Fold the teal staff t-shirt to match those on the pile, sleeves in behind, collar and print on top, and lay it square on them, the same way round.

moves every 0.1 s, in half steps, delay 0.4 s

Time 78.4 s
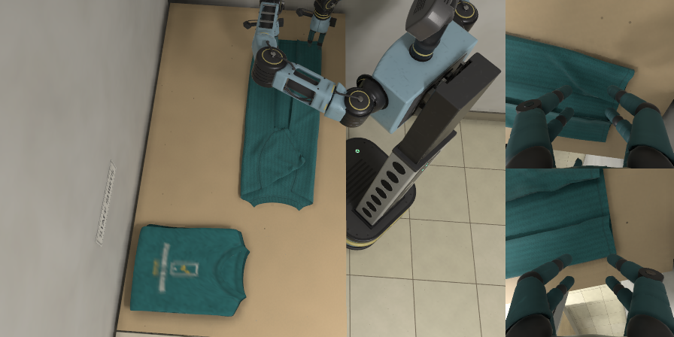C568 R563889535500600500532500595047t519468631i519532631m481532631r481468631e632822564 L518888530500600500489500599047t519532632i519468631m481468631r481532631e513817454

hold
hold
hold
hold
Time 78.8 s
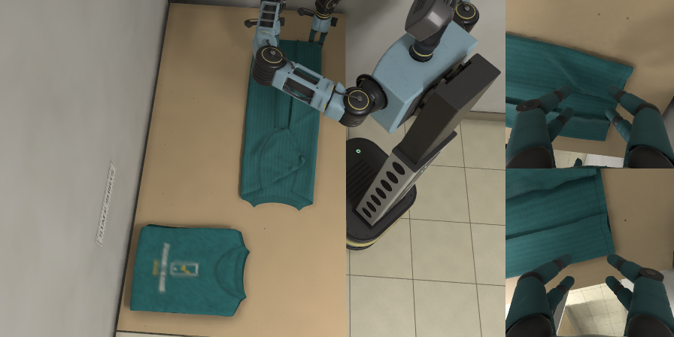C568 R563889535500600500533500594047t519468631i519532631m481532631r481468631e634822563 L518889531500600500489500599047t519532632i519468631m481468631r481532631e514817456

R500504504500498500500 L501504509500502500500
R499508510500494500500r500499500 L499508522500504500500
R498514515498492501500 L499512532498508501500
R497516518498490501500 L497516537498508501500
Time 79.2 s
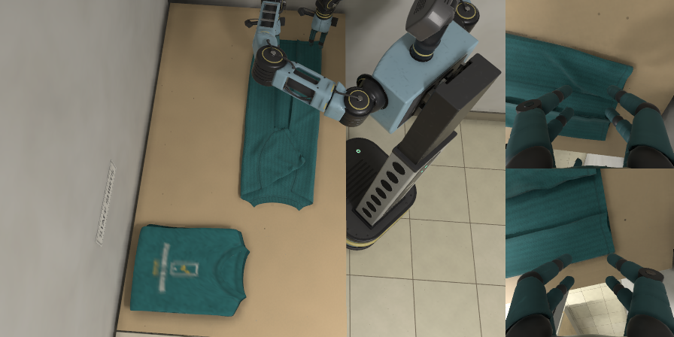C568 R564889535500600500533500594047t519468631i519532631m481532631r481468631e634822563 L518888531500600500489500599047t519532632i519468631m481468631r481532631e514817456

R496520519498488501500 L498520539498510501500
R496522519498486501500t500499500i500501500m500501500 L497522540498510501500t500501500m500499500r500501500
R496524519498486501500 L496526538498512501500
R496526519498486501500 L497528537499512503500
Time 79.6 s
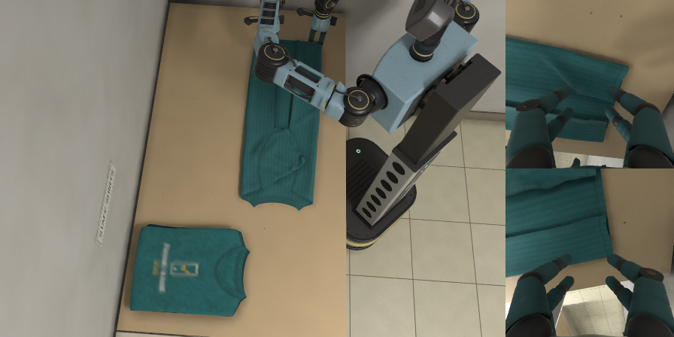C568 R563891537500600499529501596047t519468631i519532631m481532631r481468631e634823563 L518890535500600499493501600047t519532632i519468631m481468631r481532631e516819459

R496530517498484501500 L497532533499512503500
R497532514498484501500r500499500 L498532527499512503500i500499500
R499534510498488501500 L497534518498510501500
R500532507498492501500 L499534513500508500500
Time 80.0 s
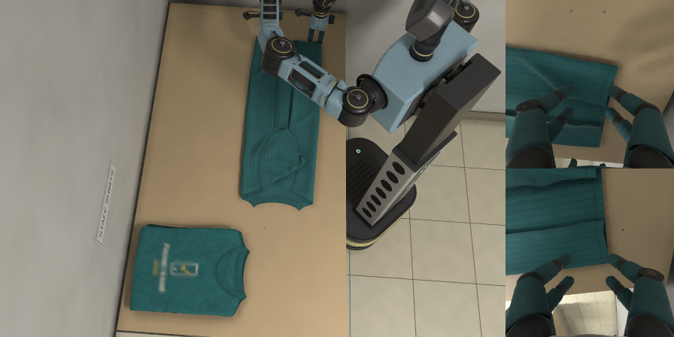C568 R562895541500600498521502598048t519468631i519532631m481532631r481468631e634825564 L517895542501600497499503600048t519532632i519468631m481468631r481532631e521823468

R499532506498494501500 L498534508
R498532504 L499532506501502502500
R499532503498496501500 L500530504499502503500
R501530502 L501528502
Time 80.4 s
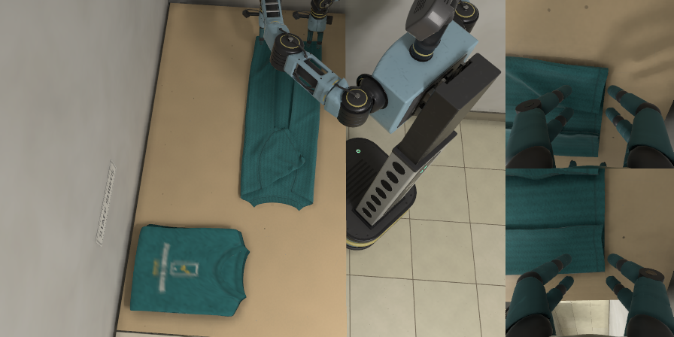C568 R561901544500600496513504599049t519467631i519532631m481532631r481467631e634828563 L516901547500600496506504600049t519532632i519467631m481468631r481532631e528828475

R503526501 L502526499
R502520499501498502500 L503522498
R501514497
R501506497500498500500
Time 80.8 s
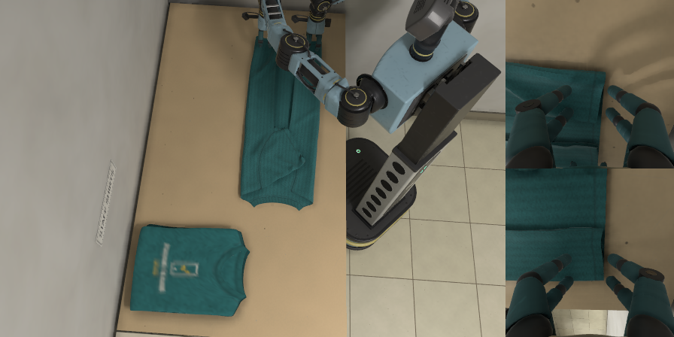C568 R561907545500600495510505599049t519467631i519532631m481532631r481467631e633831563 L516907549500600495508505600049t519532632i519467631m481468631r481532631e533832478

L502500496
hold
hold
hold
